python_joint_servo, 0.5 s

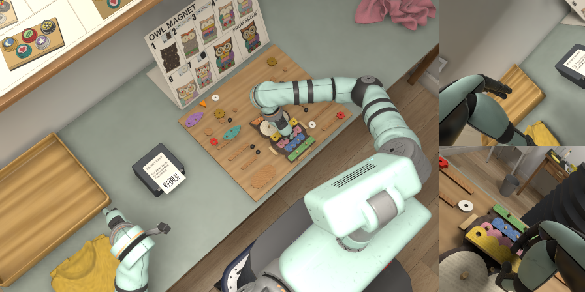R joints 48 47 -58 92 131 -132 -74, 379 -243 35, 12 -13 -98, -99 6 -13, 8, tips 15 24 90, 15 53 92, 6 37 57. L joints 24 57 13 133 108 -136 86, 401 335 290, 0 0 -100, -100 0 0, 81, tips 13 10 103, 18 -89 104, 3 -90 105. Torso joints 291. Base. Camera 76 344 1431, 27 -27 -93, -67 -74 2
right.servo_j([0.840, 0.824, -1.006, 1.612, 2.288, -2.303, -1.294])
right.gripper.move(0.008)
right.move_thumb(0.015, 0.024, 0.090)
right.move_index(0.015, 0.053, 0.092)
right.move_middle(0.006, 0.037, 0.057)
left.servo_j([0.411, 0.988, 0.226, 2.322, 1.889, -2.366, 1.494])
left.gripper.move(0.081)
left.move_thumb(0.013, 0.010, 0.103)
left.move_index(0.018, -0.089, 0.104)
left.move_middle(0.003, -0.090, 0.105)
torso.move(0.291)
base.move(0.000, 0.000, 0.000)

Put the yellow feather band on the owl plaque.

right.servo_j([0.840, 0.824, -1.008, 1.610, 2.288, -2.302, -1.295])
right.gripper.move(0.004)
right.move_thumb(0.015, 0.026, 0.089)
right.move_index(0.015, 0.051, 0.090)
